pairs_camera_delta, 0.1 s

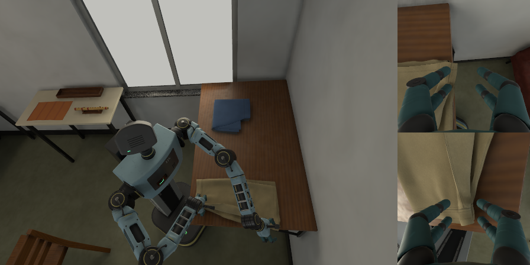R 17 417 1293, 19 30 93, -16 95 -27, 45, tips 18 -31 131, 19 31 131, -19 35 131, -19 -31 131. L 374 512 1155, 63 50 59, -16 83 -53, 46, tips 19 31 131, 19 -31 131, -19 -31 131, -19 31 131. Base. Camera 1326, -13 -57 -81

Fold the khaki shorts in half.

R: position x=+0 y=-12 z=-36 rotation rx=-3.1 ry=+0.2 rz=+2.9 grip=+3 thumb thumb_x=+0 thumb_y=-1 thumb_z=+0 index index_x=+0 index_y=+1 index_z=+0 middle middle_x=+0 middle_y=-1 middle_z=+1 ring ring_x=+0 ring_y=-1 ring_z=+0 | L: position x=-18 y=-20 z=-27 rotation rx=-3.7 ry=-5.2 rz=+1.5 grip=+3 thumb thumb_x=+0 thumb_y=+2 thumb_z=+0 index index_x=+0 index_y=-2 index_z=+0 middle middle_x=+0 middle_y=-2 middle_z=+0 ring ring_x=+0 ring_y=+1 ring_z=+0 | base forward=+0 left=+0 turn_left=+0.0
